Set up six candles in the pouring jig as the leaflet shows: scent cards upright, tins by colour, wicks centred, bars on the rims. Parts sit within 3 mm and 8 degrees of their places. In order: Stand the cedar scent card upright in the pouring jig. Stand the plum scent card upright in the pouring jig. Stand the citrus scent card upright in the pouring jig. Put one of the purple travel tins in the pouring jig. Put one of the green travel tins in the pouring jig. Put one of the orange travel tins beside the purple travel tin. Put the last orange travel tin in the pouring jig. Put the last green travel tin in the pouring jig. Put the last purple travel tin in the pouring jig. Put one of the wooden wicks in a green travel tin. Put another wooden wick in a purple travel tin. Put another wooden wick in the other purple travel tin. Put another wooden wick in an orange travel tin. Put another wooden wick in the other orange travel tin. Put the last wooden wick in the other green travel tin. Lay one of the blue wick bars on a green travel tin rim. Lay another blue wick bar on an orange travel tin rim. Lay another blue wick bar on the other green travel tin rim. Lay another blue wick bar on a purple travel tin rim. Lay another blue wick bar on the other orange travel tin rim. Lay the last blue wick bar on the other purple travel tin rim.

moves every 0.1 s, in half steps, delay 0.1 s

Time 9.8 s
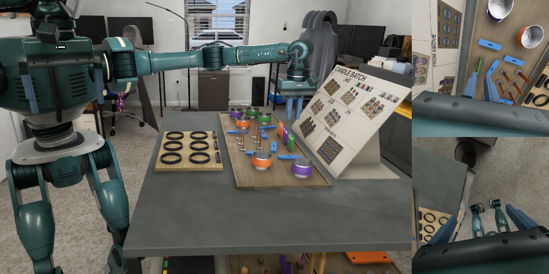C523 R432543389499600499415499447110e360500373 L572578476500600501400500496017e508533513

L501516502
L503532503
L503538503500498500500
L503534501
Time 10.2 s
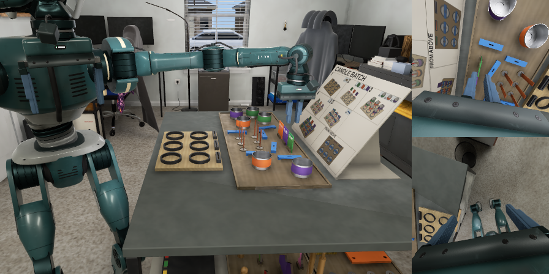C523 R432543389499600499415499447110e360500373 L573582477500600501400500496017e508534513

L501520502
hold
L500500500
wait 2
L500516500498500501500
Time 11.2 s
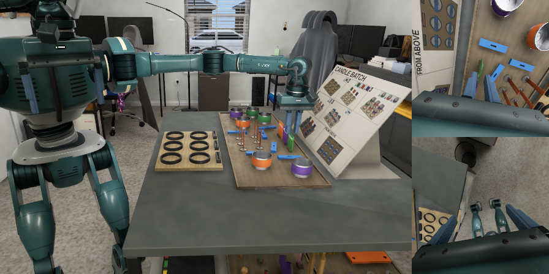C523 R432543389499600499415499447110e360500373 L573592477499600499400499495017e508537513

L500528500
L500512500
L500504500
hold
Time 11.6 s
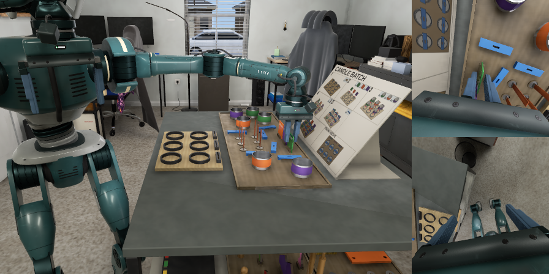C523 R432543389499600499415499447110e360500373 L573598477499600499400499495017e508539513

L500500500500500500483
hold
hold
hold
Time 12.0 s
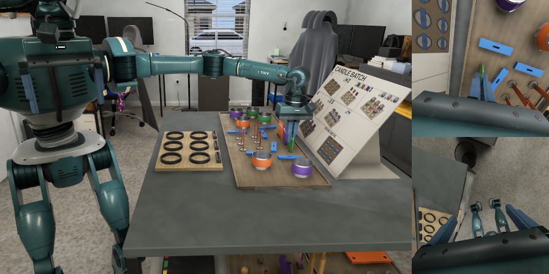C523 R432543389499600499415499447110e360500373 L573598477499600499400499495003e508539513

hold
hold
L500484500
L500466500
L500444500
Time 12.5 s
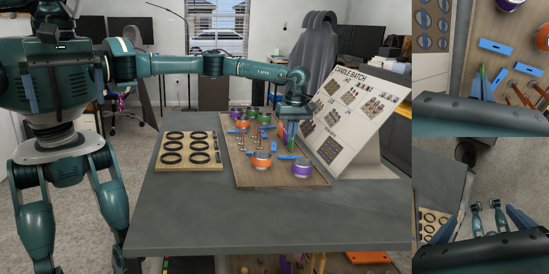C523 R432543389499600499415499447110e360500373 L573597477499600499400499495002e508539513

L494426502
L476416509
L451422519
L424452531
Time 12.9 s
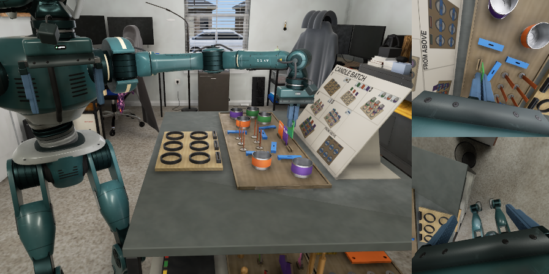C523 R432543389499600499415499447110e360500373 L571583477499600498400499495002e507535516

L406484538
L394500541
L392502542
L394502541e445518579
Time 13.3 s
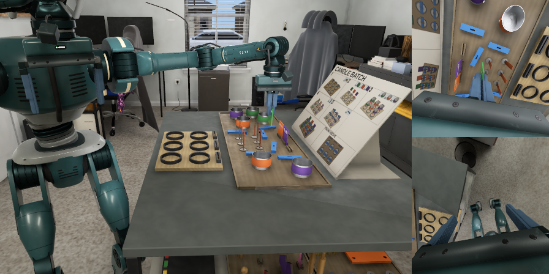C523 R432543389499600499415499447110e360500373 L553576485500600499400500495002e499537536

L394504541e442522572
L392504542
L391504540e430506570
L394512541e423486568
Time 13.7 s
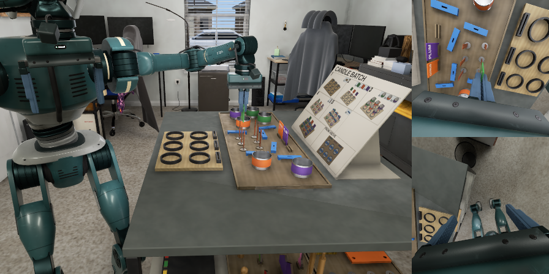C523 R432543389499600499415499447110e360499374 L530576494500600499400500495002e487541552

L401522538501500502500e420472561
L426546526e435476542
L456566515e457488527
L483564506e478498515
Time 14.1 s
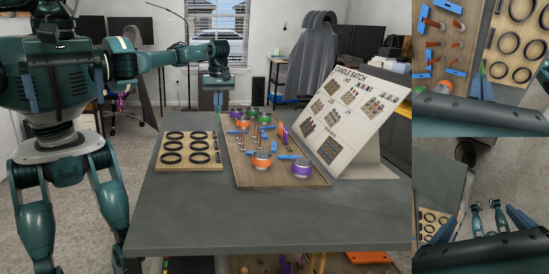C523 R432543389500600499415499447110e360499373 L510581501501600500400501495002e471537564

L496544501e493500505
L498522501
L500506500
hold
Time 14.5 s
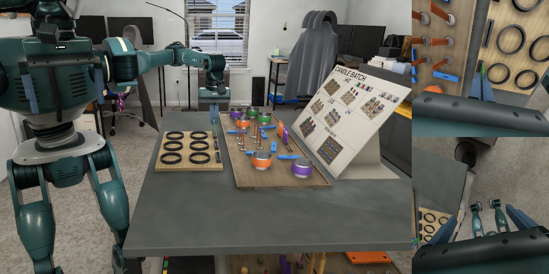C523 R432543389499600499415499447110e360500374 L508591502500600500400500495002e469537566

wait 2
L501502502
L502502506
L504504509
L503506507
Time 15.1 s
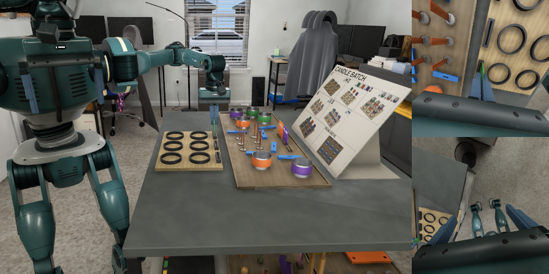C523 R432543389499600499415499447110e360500374 L508591503500600500400500495002e468537566

L501508502
L502510499
L500510500
L500510500
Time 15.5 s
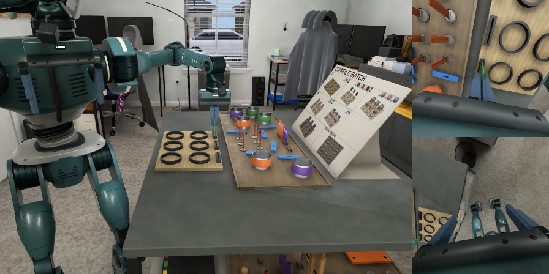C523 R432543389499600499415499447110e360500374 L509593504500600500400500495002e468537566

L500510500
L500510500
L500510500
hold
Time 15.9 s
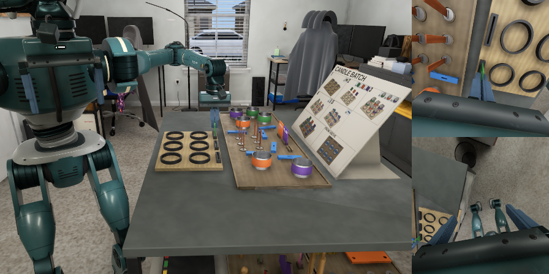C523 R432543389499600499415499447110e360500374 L509595504500600500400500495002e468536566

hold
hold
L500502500500500500511
hold
hold
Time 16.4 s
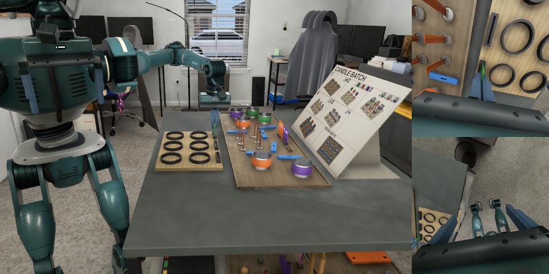C523 R432543389499600499415499447110e360500374 L509596504500600500400500495005e468536566

hold
L500494500
L500482500
L502466499
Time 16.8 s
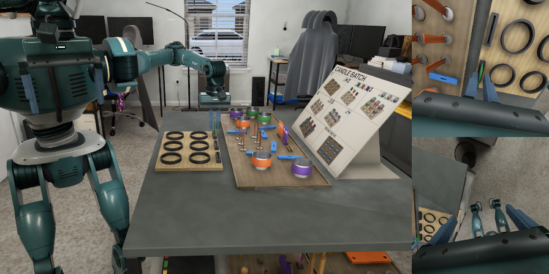C523 R432543389499600499415499447110e360500374 L509596504500600500400500495013e468536566

L510448498
L530440495501500502504e524508489
L562452489
L588470483500500500500
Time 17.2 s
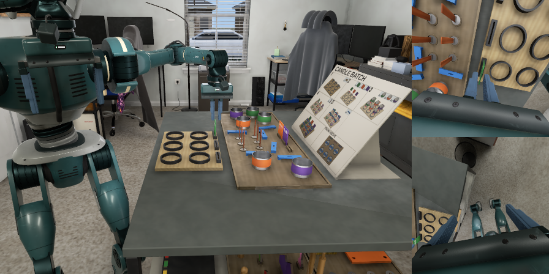C523 R432543389499600499415499447110e360500374 L512586503500600500400500495017e470537565

L598484482
L602492480
L604498481
L606498481
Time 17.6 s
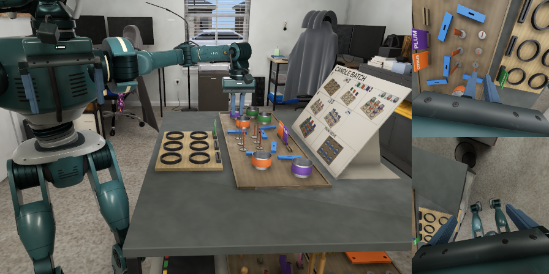C523 R432543389499600499415499447110e360500374 L532581499499600499400499495017e483536556

L606496481501500497500
L604496481503500497500
L607496483
L599504484
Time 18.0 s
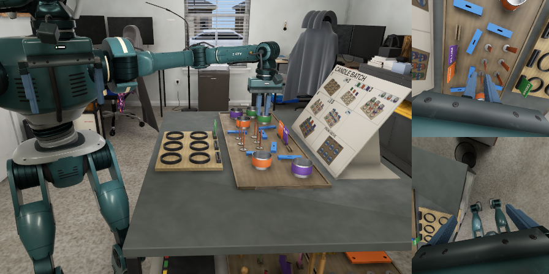C523 R432543389500600499415499447110e360500373 L554580495499600500400499495017e496536541

L584522485
L560536490
L531538497
L511530502
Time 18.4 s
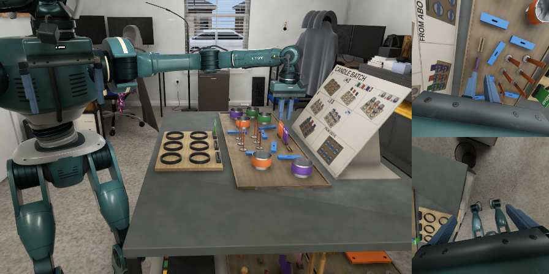C523 R432543389499600499415499447110e360500373 L571584492499600499400499495017e505538524

L504516500
hold
L500500500
hold
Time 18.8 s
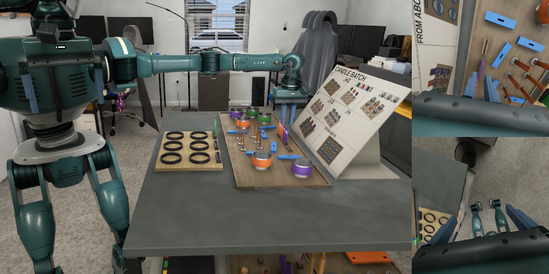C523 R432543389499600499415499447110e360500373 L573588492500600500400500495017e505539523

hold
hold
L502512499
L500526500
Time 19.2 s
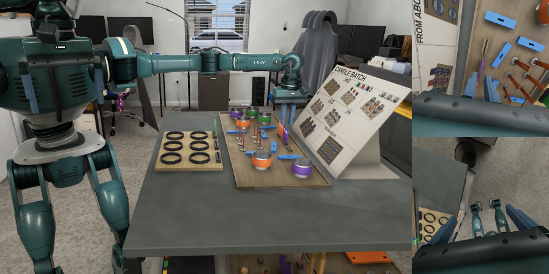C523 R432543389499600499415499447110e360500374 L573588492500600500400500495017e505539524

L500538500499500503500
L500540500
L500532500
L500520500
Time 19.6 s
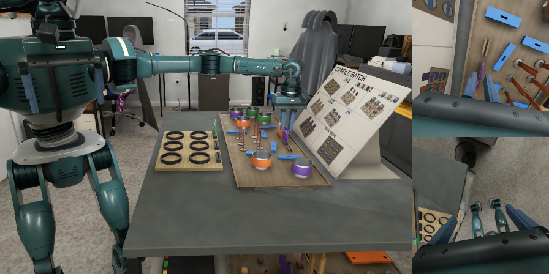C523 R432543389499600499415499447110e360500374 L573595492499600499400499495017e505540523

L500510500
hold
hold
L500498500500500500483
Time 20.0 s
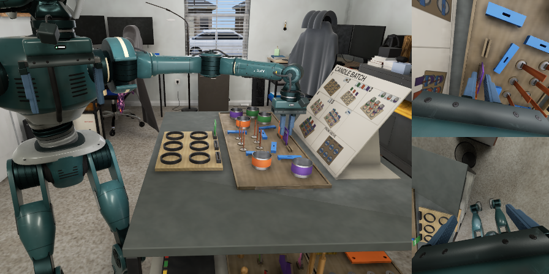C523 R432543389499600499415499447110e360500374 L573598492499600499400499495017e505540523

hold
hold
hold
hold
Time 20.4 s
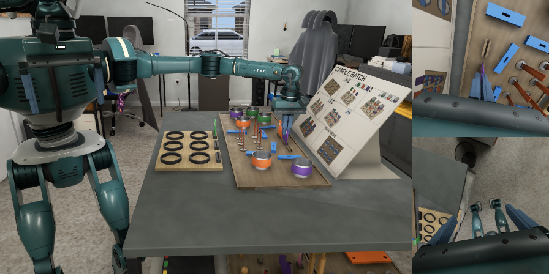C523 R432543389499600499415499447110e360500374 L573598492499600499400499495002e505540523

hold
L500486500
L500468500
L500442500
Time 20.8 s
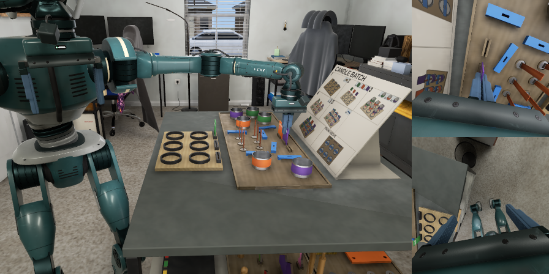C523 R432543389499600499415499447110e360500374 L573596492499600499400499495002e505540523

L496422500
L475414486
L451424472
L427454455
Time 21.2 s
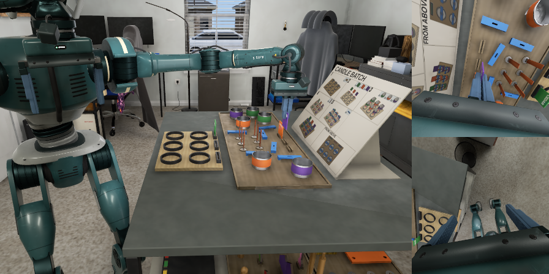C523 R432543389499600499415499447110e360500374 L569580490499600499400499495002e505538524

L409484447
L401500442
L398502441
L398502441
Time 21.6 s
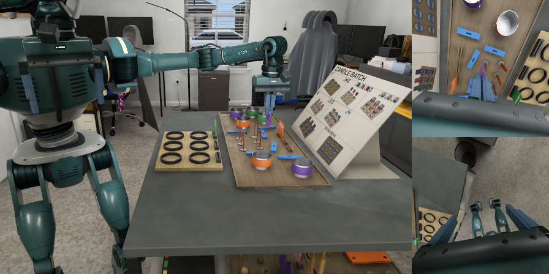C523 R432543389499600499415499447110e360500374 L551575479500600500400500495002e502537532

L398502441
L401502442500500500500
L398504441
L398510441
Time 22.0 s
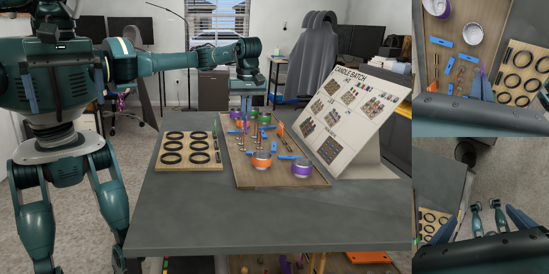C523 R432543389499600499415499447110e360500374 L529575467501600500400501495002e501537534

L406520444
L430544458
L458566475
L481564490
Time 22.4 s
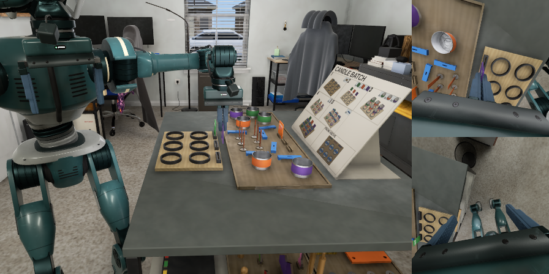C523 R432543389499600499415499447110e360500374 L513582457501600501400501495002e503538530

L492548497
L498524501
hold
hold
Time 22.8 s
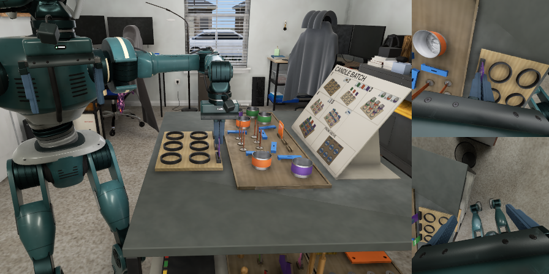C523 R432543389499600499415499447110e360500374 L511590456500600501400500495002e503539530

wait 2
L500502500
L500504500
L498506501
L498508501498500501500
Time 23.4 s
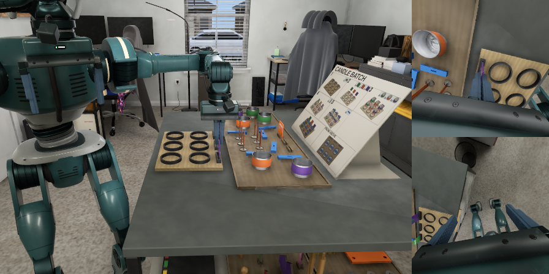C523 R432543389499600499415499447110e360500374 L511591456500600500400500495002e503539530

L500512500
L501512502
L500512500
L500512500
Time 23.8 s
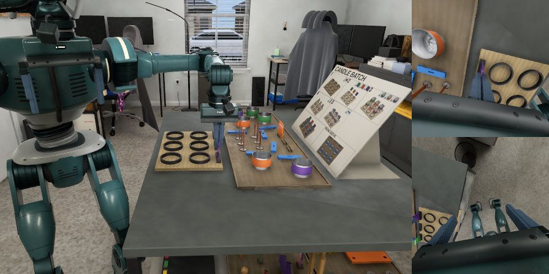C523 R432543389499600499415499447110e360500374 L511593456500600500400500495002e502539530

L500512500
L500510500
L500508500
hold
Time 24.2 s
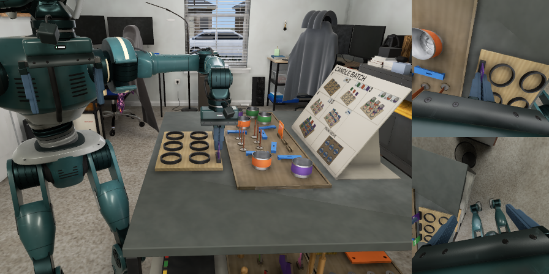C523 R432543389499600499415499447110e360500374 L511595456500600500400500495002e502539530

hold
L500502500500500500511
hold
hold
hold
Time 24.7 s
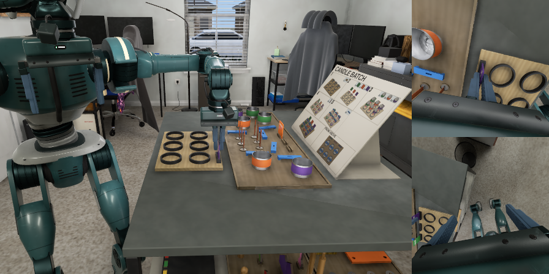C523 R432543389499600499415499447110e360500374 L511596456500600500400500495011e502539530

L500498500
L500486500
L501470502
L507450506
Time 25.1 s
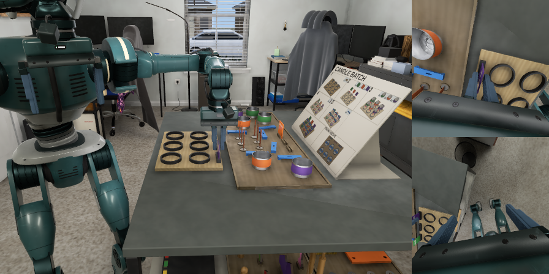C523 R432543389499600499415499447110e360500374 L511595456500600500400500495013e502539530

L518436514500500500504
L543444535
L568464553
L581482565
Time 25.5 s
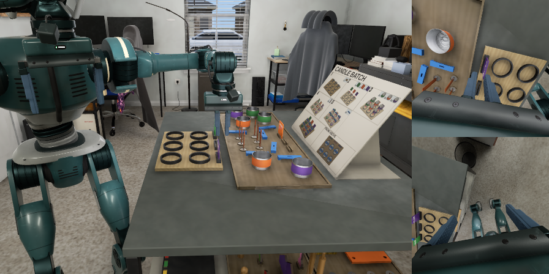C523 R432543389499600499415499447110e360500374 L515583460500600500400500495017e501537533

L583494571
L586498572502500499500
L585498570
L585498570
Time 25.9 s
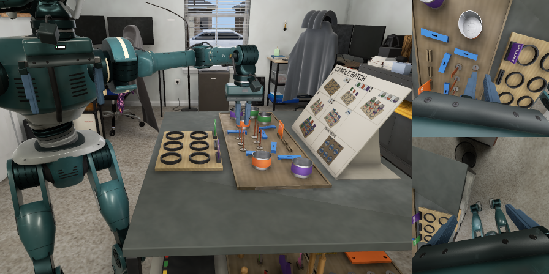C523 R432543389499600499415499447110e360500373 L533581474499600500400499495017e497535539

L585498570
L584496568
L584496568502500499500
L584498568
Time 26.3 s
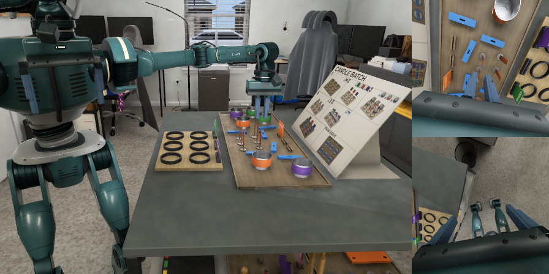C523 R432543389500600499415499447110e360500373 L551580489499600499400499495017e497535540

L583500567
L572516558
L556532545
L533538526
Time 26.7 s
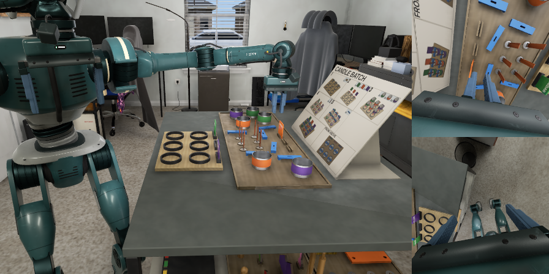C523 R432543389500600499415499447110e360500373 L568581504499600499400499495017e501537534

L516536509
L504522500
hold
hold
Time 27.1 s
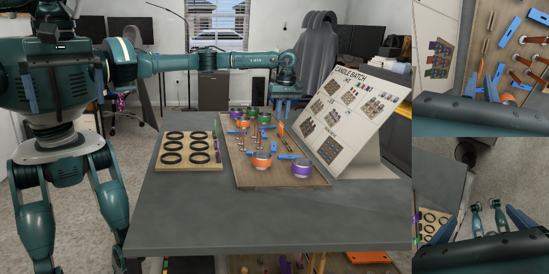C523 R432543389499600499415499447110e360500373 L572588507499600500400499495017e502538531

hold
hold
L499512498
L499526498
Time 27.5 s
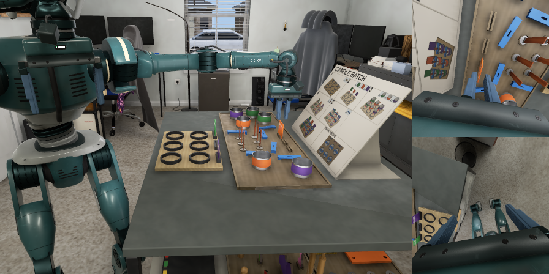C523 R432543389499600499415499447110e360500374 L572588507500600500400500495017e502538531

L500538500
L500540500
L500532500
L500522500
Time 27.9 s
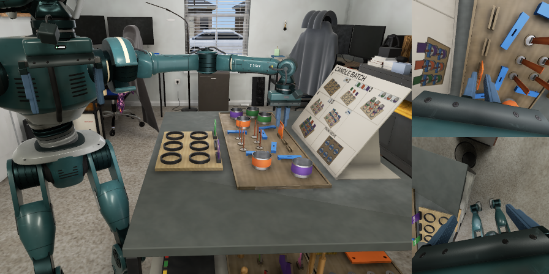C523 R432543389499600499415499447110e360500374 L572596507500600500400500495017e502539531

L500510500
hold
hold
L500500500500500500483
hold
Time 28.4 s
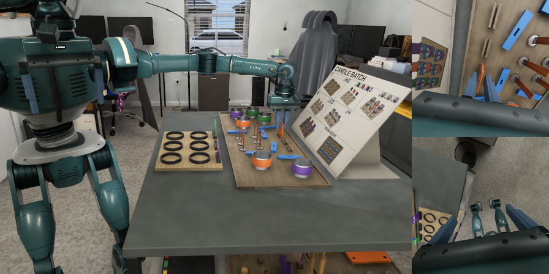C523 R432543389499600499415499447110e360500374 L572598507500600500400500495017e502539531

hold
hold
hold
hold
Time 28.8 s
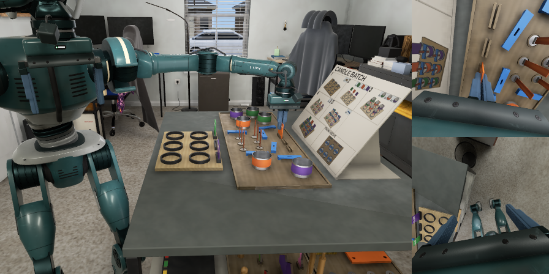C523 R432543389499600499415499447110e360500374 L572598507500600500400500495002e502539531

L500486500
L500468500
L500444500
L497426499
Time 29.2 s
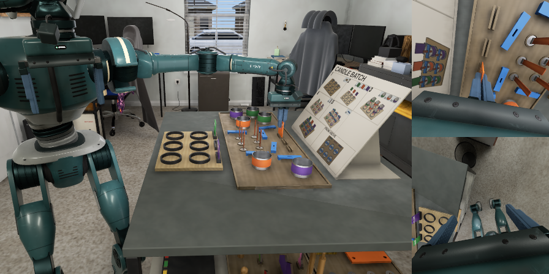C523 R432543389499600499415499447110e360500374 L572594507500600500400500495002e502539532

L479418491
L456420480
L428448470
L408478460
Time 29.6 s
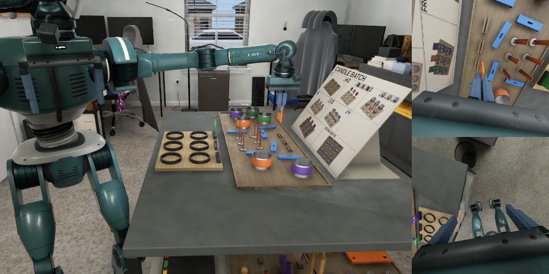C523 R432543389499600499415499447110e360500374 L568578505500600500400500495002e500537534

L396500458
L394504457
L395504455e469490537
L394502453498500501500e475494529
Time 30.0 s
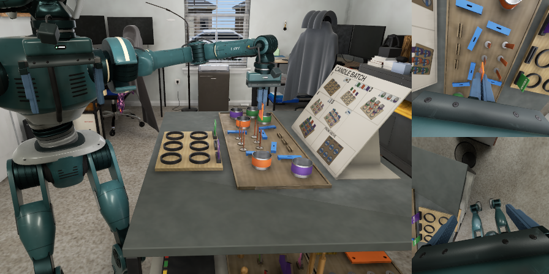C523 R432543389499600499415499447110e360500374 L547575496501600501400501495002e492532546

L394502453e479494523
L395502457e486496514
L397510456
L404522457
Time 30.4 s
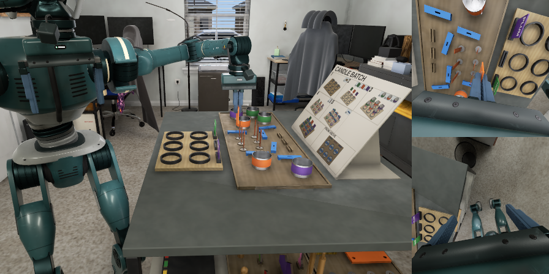C523 R432543389499600499415499447110e360500374 L525575487502600501400502496002e488531551

L430546469
L459566483
L483564494
L495544498
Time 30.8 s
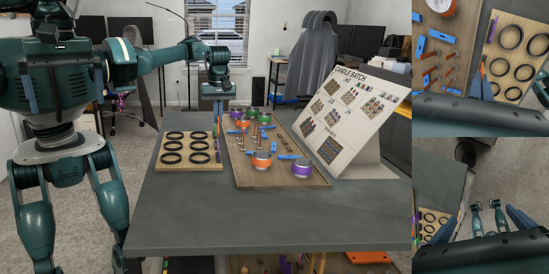C523 R432543389499600499415499447110e360500374 L511584480501600501400501495002e487530551

L499522498
hold
L500502500
hold
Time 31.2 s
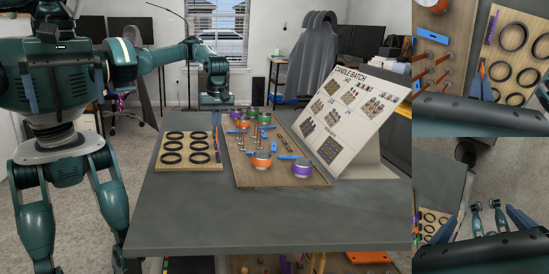C523 R432543389499600499415499447110e360500374 L510590480501600501400501495002e488530551

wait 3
L499502498
L499506496
L499508498
L500510500
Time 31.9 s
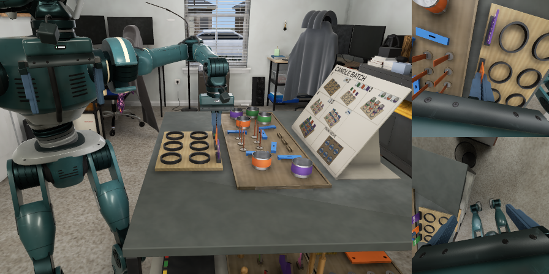C523 R432543389499600499415499447110e360500374 L510591480501600501400501495002e488530551

L500510500
L500508500
L500508500
L500510500
